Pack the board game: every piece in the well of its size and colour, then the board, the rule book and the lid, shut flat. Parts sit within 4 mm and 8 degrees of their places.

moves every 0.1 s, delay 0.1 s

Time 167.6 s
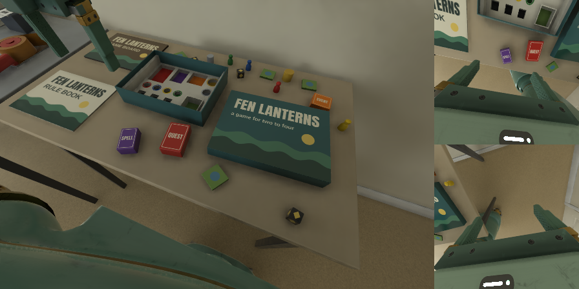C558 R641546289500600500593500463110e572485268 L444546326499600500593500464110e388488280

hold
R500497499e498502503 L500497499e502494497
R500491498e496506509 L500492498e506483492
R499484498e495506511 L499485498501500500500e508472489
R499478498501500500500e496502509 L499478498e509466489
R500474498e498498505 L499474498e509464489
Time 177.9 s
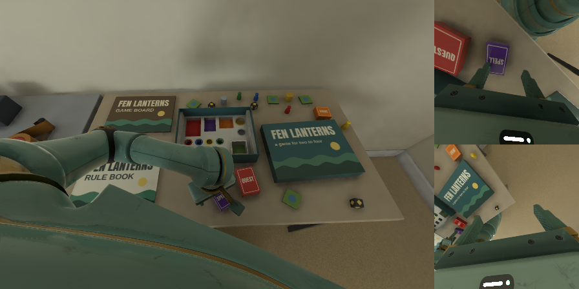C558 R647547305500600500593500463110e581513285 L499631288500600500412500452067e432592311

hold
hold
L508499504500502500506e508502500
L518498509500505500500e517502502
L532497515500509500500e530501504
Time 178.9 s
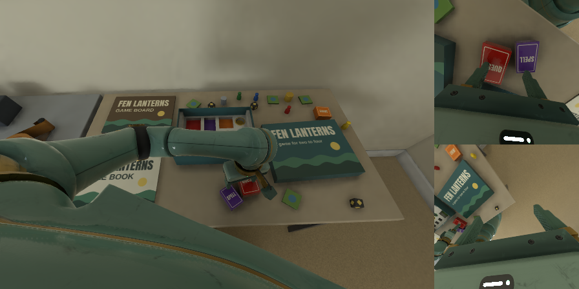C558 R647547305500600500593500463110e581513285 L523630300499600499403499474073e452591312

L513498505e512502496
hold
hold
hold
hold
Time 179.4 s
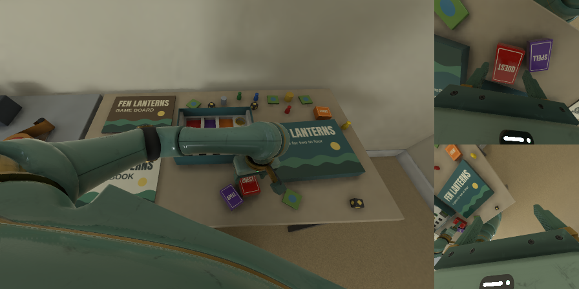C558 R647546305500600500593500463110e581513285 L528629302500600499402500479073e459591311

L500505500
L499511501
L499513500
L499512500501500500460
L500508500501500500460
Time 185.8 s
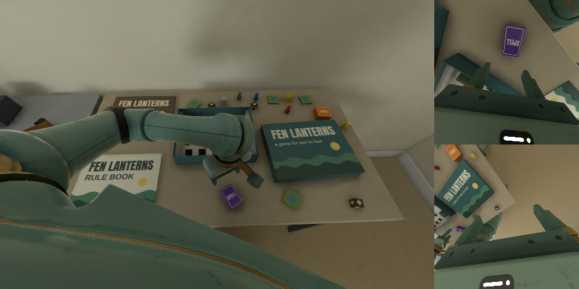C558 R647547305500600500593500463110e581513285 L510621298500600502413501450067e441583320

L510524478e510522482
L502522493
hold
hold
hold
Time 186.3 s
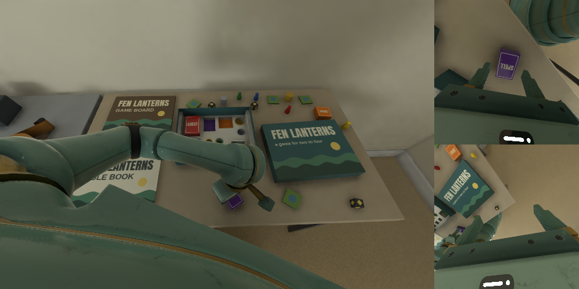C558 R647546305500600500593500463110e581513285 L514630289500600501416501445067e448591313

L500500500
L500504500500499500500
L500510499
L500514499
L500515499
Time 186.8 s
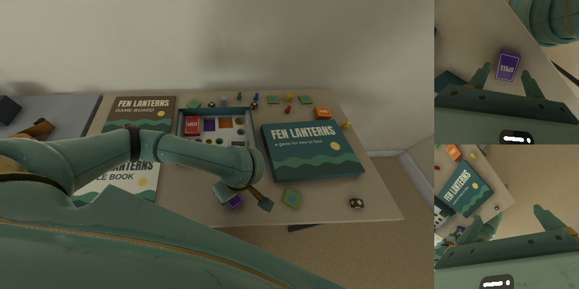C558 R647547305500600500593500463110e581513285 L514632289500600501417501444067e447592312

L499512500501500499460
L499507500501500499460
L500502500500500500460
L500501499500500500490
L500501499500500500490
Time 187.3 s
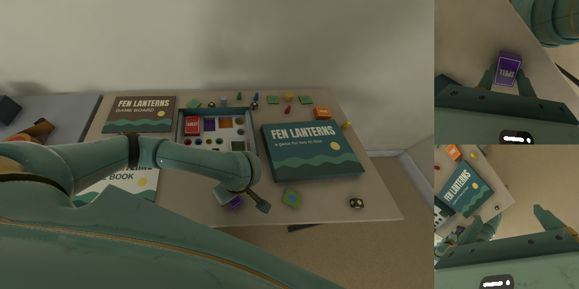C558 R647547305500600500593500463110e581513285 L514636289500600501417501445044e446595309

L500501499500500500490
hold
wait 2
L500491500
L499479502
L497464513500503500500e503477523
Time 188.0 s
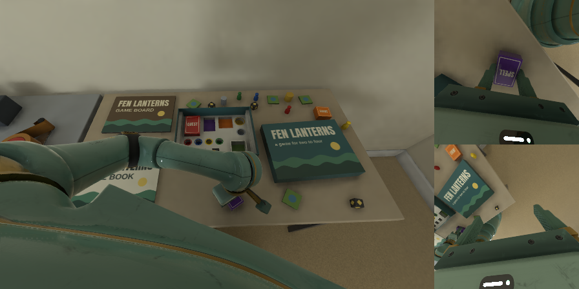C558 R647547305500600500593500463110e581513285 L514635289501600501417501445044e446594310

L494458524500505500500e498470527
L490464539500508500500e488472523
L487477551500511501500e479481514
L485488557499512501500e476491505
L484493559500512500500e478496501
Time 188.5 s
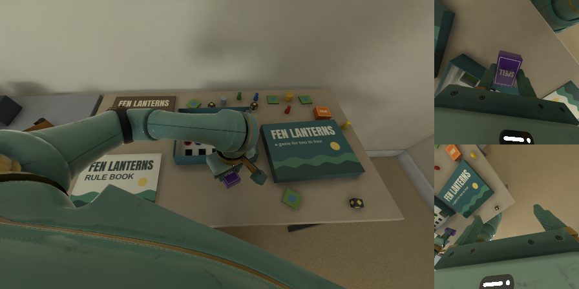C558 R647547305500600500593500463110e581513285 L510619305501600501411501454044e442583320

L484496558501512500500e483499499
L484497558501513500500e489499499
L484496559501513500500e494499499
L484497559501512500500e499500500
L484499559501512500500e505501500
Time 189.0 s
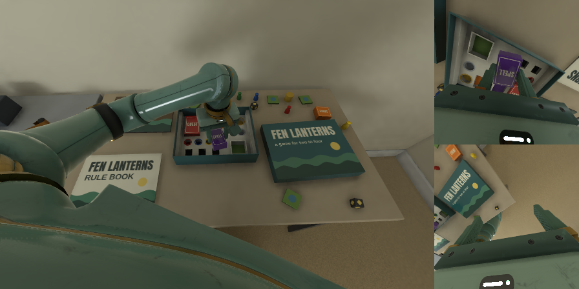C558 R647547305500600500593500463110e581513285 L502616335501600500403501476044e434581320

L485504556501512500500e511503499
L488515545501510500500e514510495
L492527532501507500500
L495530517502504501500
L498525506
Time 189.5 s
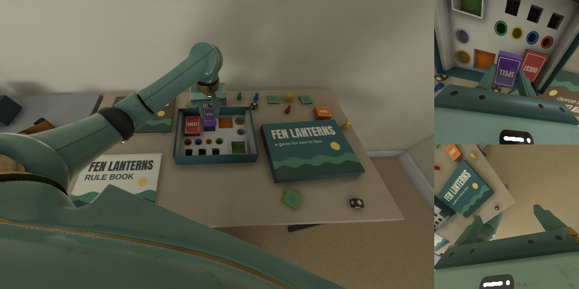C558 R647547305500600500593500463110e581513285 L496621361501600500400501494044e439584319

L499515501501501500500
hold
hold
hold
L500503499
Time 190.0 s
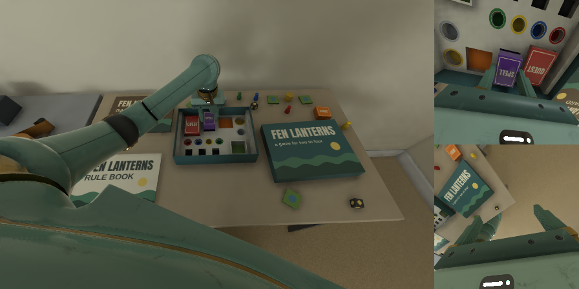C558 R647546305500600500593500463110e581513285 L495628363501600501400501496044e441587316

L500507499500499499500
L500509499
L500509500
L500510500
L500512499
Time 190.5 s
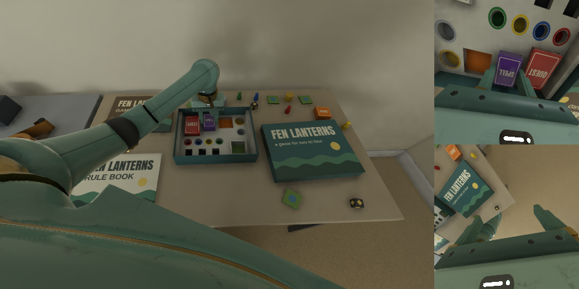C558 R647546305500600500593500463110e581513285 L495632363501600500400501495044e441588316

L499512499501500500500
hold
hold
hold
L499501499499500500510
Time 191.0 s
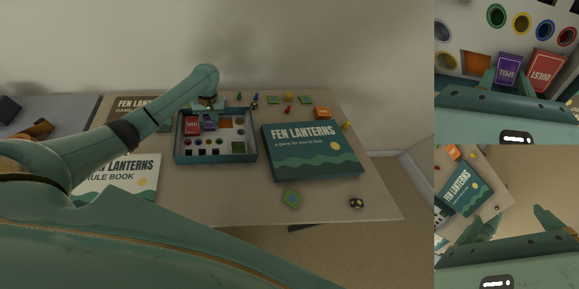C558 R647546305500600500593500463110e581513285 L495635363502600502400502496044e441589315

L499502499499500500508
hold
hold
L500497500
L500487500500499500500
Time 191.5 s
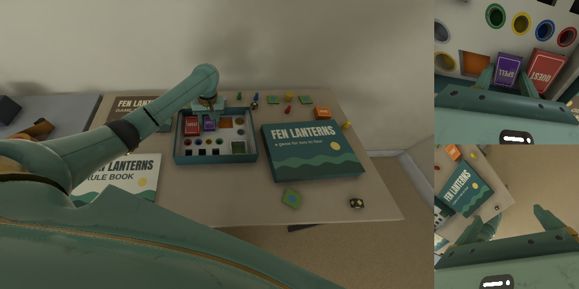C558 R647546305500600500593500463110e581513285 L495635363502600501400502496052e441590314

L498477498500496500508
L491475492500481500500
L483479485500464501500e478497499
L478484481500455501500e471496497
L477486481500453500500e468492498
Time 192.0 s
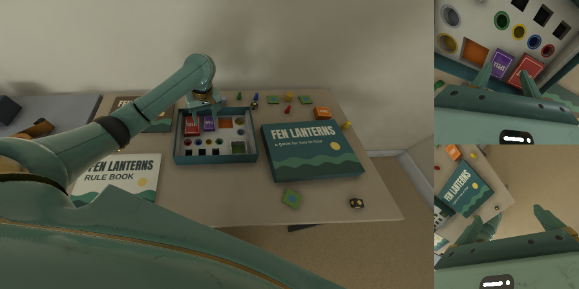C558 R647547305500600500593500463110e581513285 L490625359501600502408502462060e435587315

L476488480499452500500e466488499
L477488480499452500500e467485500
L477487480499453500500e467482500
L477486479499453500500e468480500
L477487479498453500500e469479498
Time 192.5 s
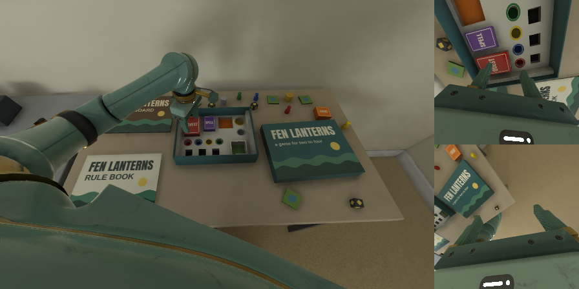C558 R647547305500600500593500463110e581513285 L479619349500600502468502405060e418582314

L477487480498452500500e469478497
L477487480499453500500e470477495
L479488481499455500500e472478494
L483490484499463499500e478481494
L488493488499474499500e484486495
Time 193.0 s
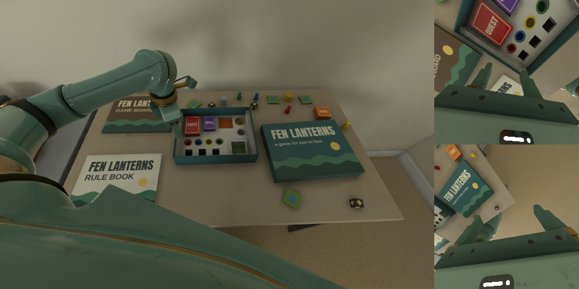C558 R647547305500600500593500463110e581513285 L467613338500600501548501412060e402570312

L493496493499486500500e492493497
hold
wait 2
R500500499500500500460
R500499499500500500460
R500499500500500500460
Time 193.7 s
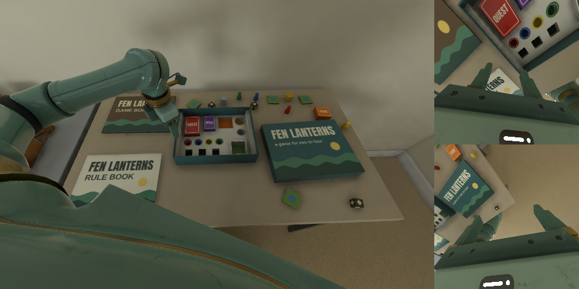C558 R647547305500600500593500463110e581513285 L465611336500600500563500422060e398567311

hold
R500500499500500500462
hold
hold
hold
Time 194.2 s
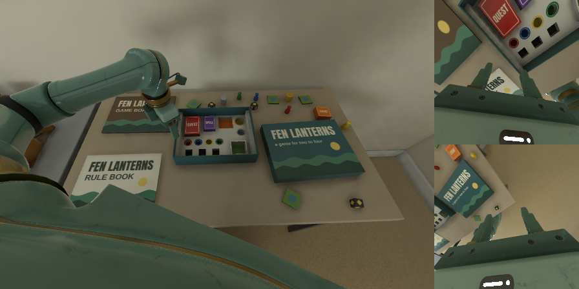C558 R647547305500600500593500463060e582513285 L465611336500600500563500422060e398567311

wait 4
R499499499
hold
hold
hold
R500499500
R501498501501500499500
R502495504503500498500
R503491507506501497500
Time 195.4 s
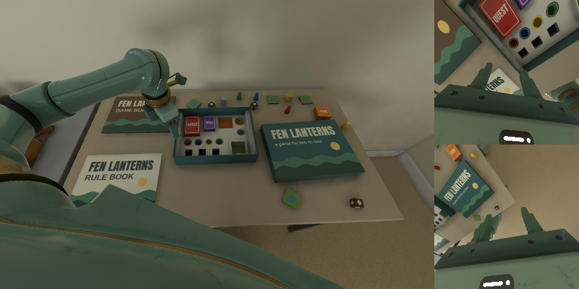C558 R647546306500600501593500463060e581513285 L465611336500600500563500422060e398567311

R505487510508501495500e500504502
R506483513510500493500e498505502
R506478517513499492500e498504502
R505472521515498491500e497505503
R503465525517497489500e497506502 Le501500500
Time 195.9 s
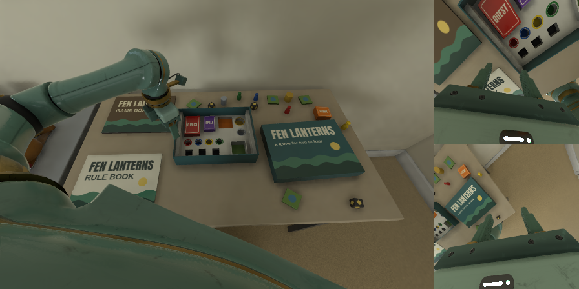C558 R650539312510598516593497463060e581514286 L465611336500600500563500422060e398567311

R500460527518495487500e496507503 Le500499500
R495455530519494486500e497509503
R492452530522495487500e498512503
R499458519528505495500e507515502
R518473492534522511500e524524497
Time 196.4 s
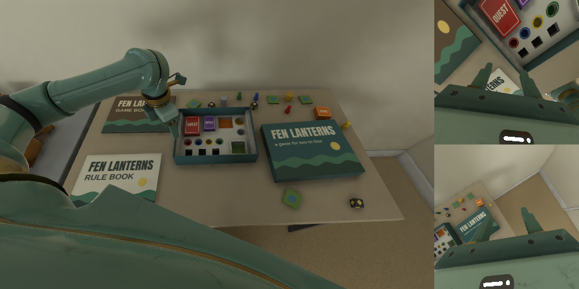C558 R649518327527583548594488468060e580518287 L465611336500600500563500422060e398567311

R537490464538535527500e536529492
R547499444540541534500e541532487
R545501434539541534500e543536482
R532498436534535524500e545546475 L499499500
R511501459519521507500e541557469
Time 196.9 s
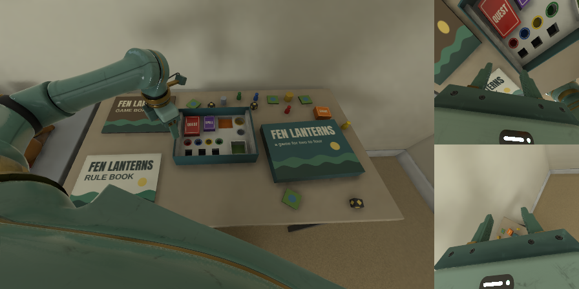C558 R665511309538555574552553433060e596532282 L465611336500600500563500422060e398567311

R488512493500504492500e532561466
R470529521485491485500e524560464
R458547534478484485500e518555461
R451564535474480489500e515549457
R445580528472478493500e512543455
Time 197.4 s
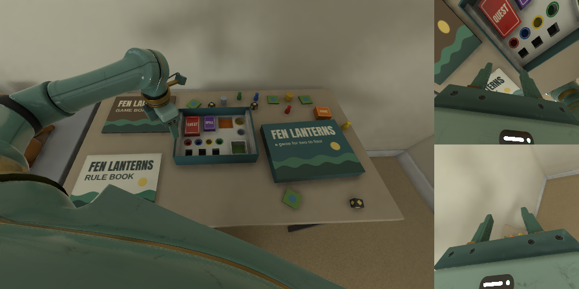C558 R659521305548552571552549430060e612562264 L465611336500600500563500422060e398567311

R441593518470476498500e510537454
R439599505469477502500e508531454
R440599490469478505500e506524456
R442596476469480507500e505519458
R447587465471483508500e504514462
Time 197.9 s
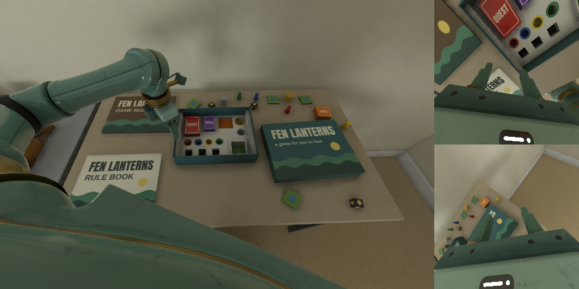C558 R628568312526583550579512440060e617580241 L465611336500600500563500422060e398567311

R453575459473485509500e503510466
R459562457475487509500e503506471
R466548459479490508500e502504476
R473536464483493506500e501503481
R482524473488495505500e501501487
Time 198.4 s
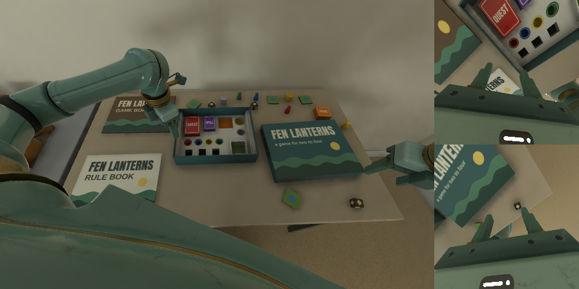C558 R605604291505599512591500459060e618586224 L465611336500600500563500422060e398567311

R489514484493497503500
R496506493
hold
R500499499499500501500
R500499500
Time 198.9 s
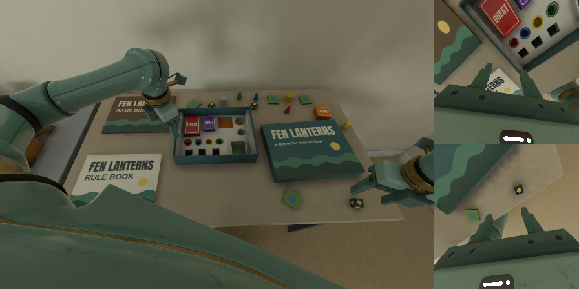C558 R599611284500600501593500463060e618586220 L465611336500600500563500422060e398567311

hold
B504502500
B510505499
B516509498
B520511498
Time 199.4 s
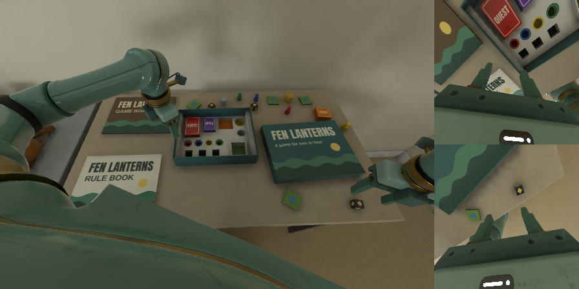C558 R599611284500600500593500463060e618586221 L465611336500600500563500422060e398567312

B521511498
B517508499
B511505499
hold
hold
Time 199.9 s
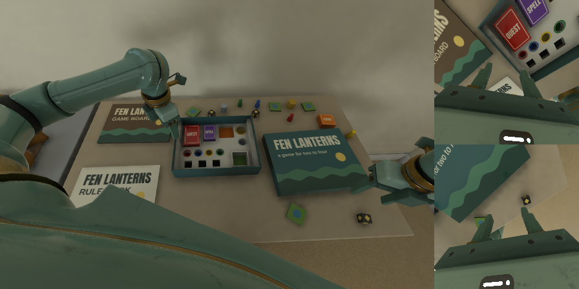C558 R599611283500600500593500463060e618586220 L465611336500600500563500422060e398567310

hold
hold
hold
L502502508500499500512
L504505519500497500500
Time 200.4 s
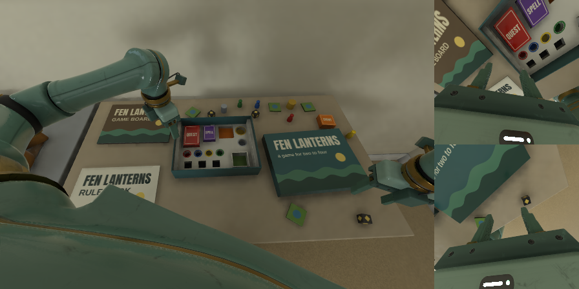C558 R599611284500600500593500463060e618586221 L465611336500600500563500422060e398567311

L508510534500494500500
L511513545500492500500
L513515551500491500500
L513515553501491500500e537515514
L513515554501491499500e541513513
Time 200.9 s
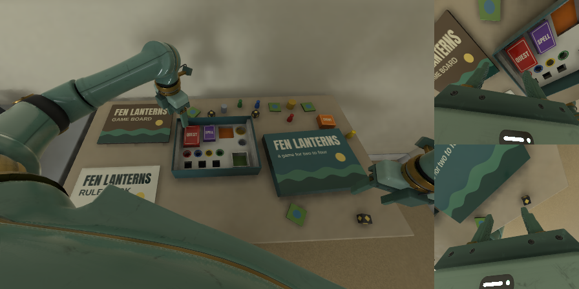C558 R599611284500600500593500463060e618586221 L469617355500600499571499429072e409571317

L512517552501491499500e543509513
L511524546501492500500
L509532536502493500500
L506532522502496500500
L502525510
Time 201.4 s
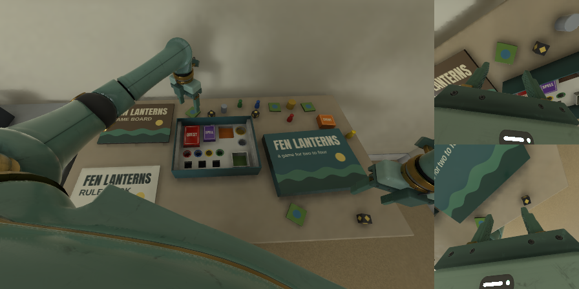C558 R599611284500600500593500463060e618586221 L475628380501600498581499441072e431576323

L500513503
hold
L500500500
hold
L500500500
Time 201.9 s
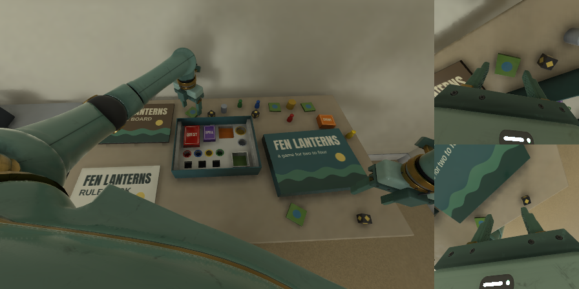C558 R599611284500600500593500463060e618586221 L476635383501600500581499442072e435578323

L500504500
L501508501
L501510501
L501510500500500500460
L500507499501500500460
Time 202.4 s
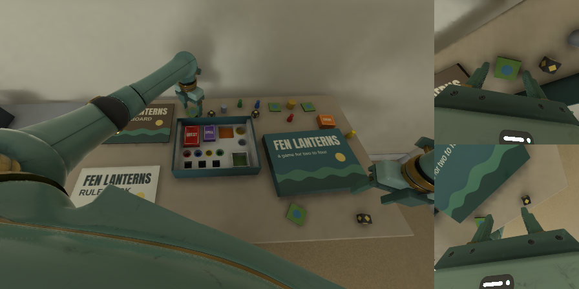C558 R599611284500600500593500463060e618586221 L476639383501600500581499442067e436578323

L500503500501500500460
L500503500500500500490
L500503500500500500490
L499502500500500500490
hold
hold
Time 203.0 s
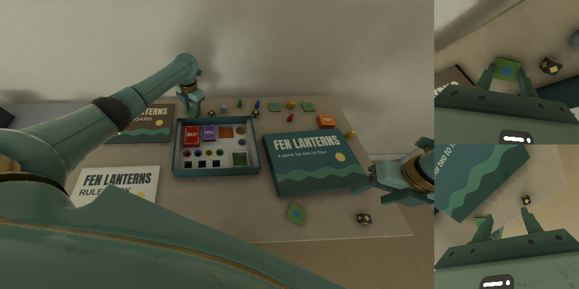C558 R599611284500600500593500463060e618586221 L476639384501600500581500442049e437579323

hold
L500491499
L502477497500499500500
L509460489500496500500
L517452479500493500500
L527461466500489500500
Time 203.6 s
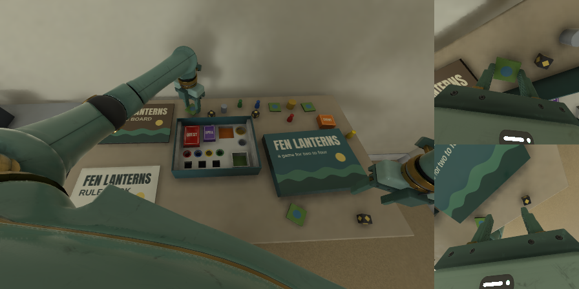C558 R599611284500600500593500463060e618586221 L478631381501600501583500444049e434577323

L535477455499485500500
L539492448499483500500
L541499447499483500500
L541502447499484500500
L542502446499483500500
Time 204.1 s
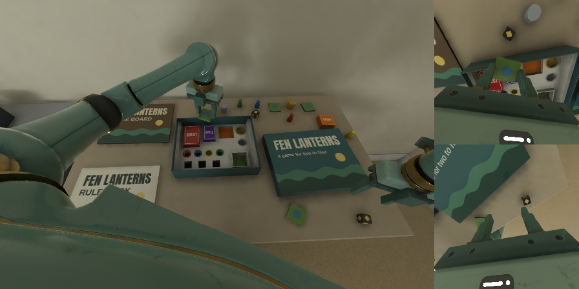C558 R599611284500600500593500463060e618586221 L495620359500600502594500466049e433577323

L542502446499483499500
L541502446499483499500e528506499
L540505448499484499500e531508496
L537509452499485500500e531509494
L525516467500490500500
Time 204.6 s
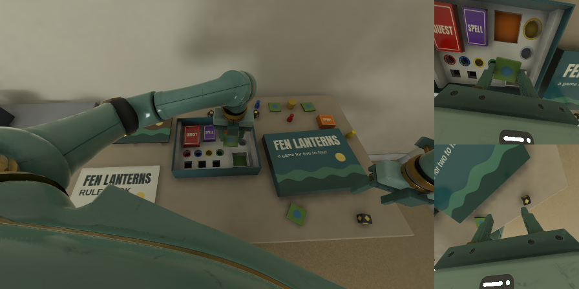C558 R599611284500600500593500463060e618586221 L516622332500600501600500496049e445580323

L512521483500495500500
L503515494
hold
hold
hold
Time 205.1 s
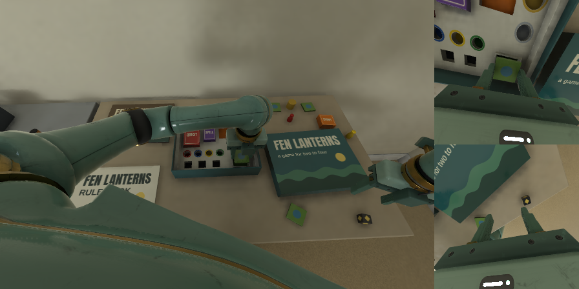C558 R599611284500600500593500463060e618586221 L523629322500600500600500506049e452584319

L499504499500500499500
L499508498499501499500
L499510498
L500508499
hold
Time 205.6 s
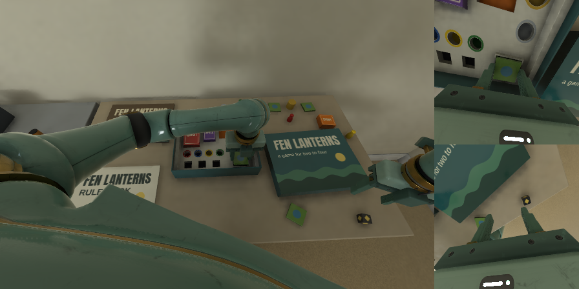C558 R599611284500600500593500463060e618586221 L523632322501600500600499505049e451586318

L500501500
hold
hold
L500500500500500500510
L500500499500500500508
hold
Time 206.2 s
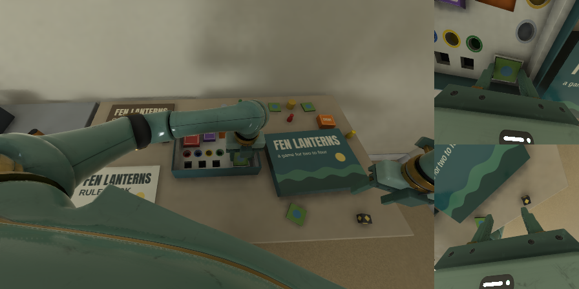C558 R599611284500600500593500463060e618586221 L523633322501600499600499505059e451586317

hold
L500498500
L499490502
L496481507500502500490
L489480523500509500500
L481484539500516500500e486490508
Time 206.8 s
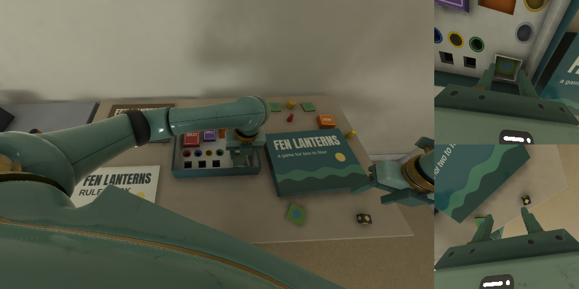C558 R599611284500600500593500463060e618586221 L522629323501600500600499504047e450584319

L476489549500520500500e484493505
L473492553500521500500e486494505
L473493554500522500500
L474494554501522500500
L474494555501522500500
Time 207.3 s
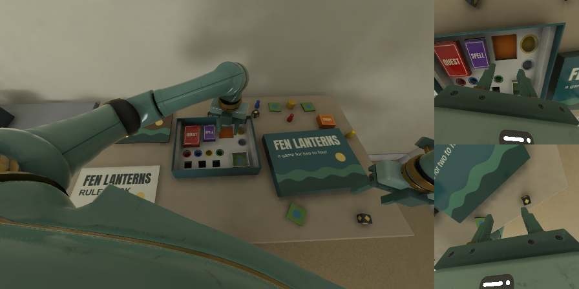C558 R599611284500600500593500463060e618586221 L511623348501600499595499470047e443579323

L474496553501521500500
L475505549501520500500
L479515543501518500500
L486522528501511500500
L494522512502505500500
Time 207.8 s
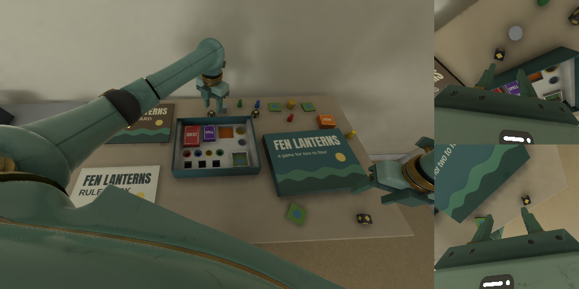C558 R599611284500600500593500463060e619586221 L498625374501600499578498437047e445575325

L498514503
L500505500
hold
hold
L501505500500499501500
